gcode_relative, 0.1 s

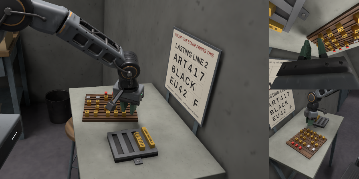R 573 177 931, 9 25 -96, -91 41 2, 23. Camera 512 -533 1369, 9 89 -45, 99 -6 8

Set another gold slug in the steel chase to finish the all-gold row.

G91 G1 X-2.4 Y10.0 Z0.3 A-0.3 B-0.3 C-4.3 S22.8
